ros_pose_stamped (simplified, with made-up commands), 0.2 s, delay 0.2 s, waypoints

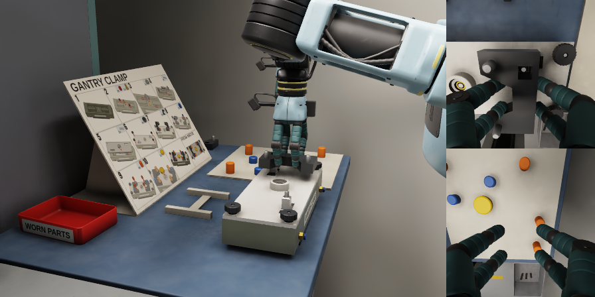R 446 -400 146, 0 1 -100, 3 -100 -1, 37, tips 18 -27 131, 19 27 131, -19 26 131, -19 -26 131. L 376 -89 95, -1 2 -100, 0 -100 -2, 31, tips 18 23 130, 19 -24 131, -19 -25 131, -19 23 131. Base. Camera 200 834 370, 32 -91 -26, -94 -33 0
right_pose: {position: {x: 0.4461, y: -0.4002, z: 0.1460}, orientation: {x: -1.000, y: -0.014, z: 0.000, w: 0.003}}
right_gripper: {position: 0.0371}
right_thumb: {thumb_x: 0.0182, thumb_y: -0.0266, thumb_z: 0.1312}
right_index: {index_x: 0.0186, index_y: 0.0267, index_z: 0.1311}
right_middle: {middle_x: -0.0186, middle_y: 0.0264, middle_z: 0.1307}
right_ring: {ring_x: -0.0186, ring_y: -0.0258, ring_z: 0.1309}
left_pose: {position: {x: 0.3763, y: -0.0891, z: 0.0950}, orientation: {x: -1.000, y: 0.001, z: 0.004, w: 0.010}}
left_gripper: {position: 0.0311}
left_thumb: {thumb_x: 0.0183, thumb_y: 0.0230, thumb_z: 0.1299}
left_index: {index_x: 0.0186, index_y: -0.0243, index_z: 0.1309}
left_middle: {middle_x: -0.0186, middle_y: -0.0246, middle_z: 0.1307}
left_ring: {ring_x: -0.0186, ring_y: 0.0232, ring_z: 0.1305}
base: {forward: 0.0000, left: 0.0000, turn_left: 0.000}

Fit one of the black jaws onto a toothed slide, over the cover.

right_pose: {position: {x: 0.4454, y: -0.4000, z: 0.1462}, orientation: {x: -1.000, y: -0.020, z: 0.001, w: 0.003}}
right_gripper: {position: 0.0369}
right_thumb: {thumb_x: 0.0179, thumb_y: -0.0261, thumb_z: 0.1310}
right_index: {index_x: 0.0186, index_y: 0.0269, index_z: 0.1310}
right_middle: {middle_x: -0.0186, middle_y: 0.0259, middle_z: 0.1307}
right_ring: {ring_x: -0.0186, ring_y: -0.0262, ring_z: 0.1310}
left_pose: {position: {x: 0.3764, y: -0.0886, z: 0.0835}, orientation: {x: -1.000, y: 0.002, z: 0.003, w: 0.007}}
left_gripper: {position: 0.0165}
left_thumb: {thumb_x: 0.0181, thumb_y: -0.0080, thumb_z: 0.1158}
left_index: {index_x: 0.0186, index_y: 0.0215, index_z: 0.1020}
left_middle: {middle_x: -0.0186, middle_y: 0.0212, middle_z: 0.1018}
left_ring: {ring_x: -0.0186, ring_y: -0.0218, ring_z: 0.1019}
base: {forward: 0.0000, left: 0.0001, turn_left: 0.000}
